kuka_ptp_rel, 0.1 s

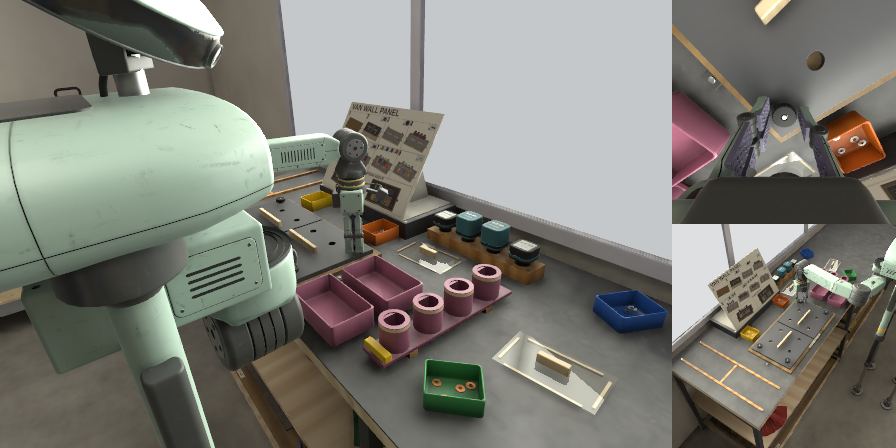R joints -92 108 87 105 72 89 25, 606 294 48, 0 0 -100, 61 79 0, 37. Torso joints 582. Base. Camera 96 -447 514, 48 77 -42, 83 -55 -7

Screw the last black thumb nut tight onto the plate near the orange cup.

PTP_REL {A1 0.05, A2 -0.80, A3 -0.72, A4 -0.15, A5 0.45, A6 0.95, A7 -12.38}
SET_torso({t1 -1.3})
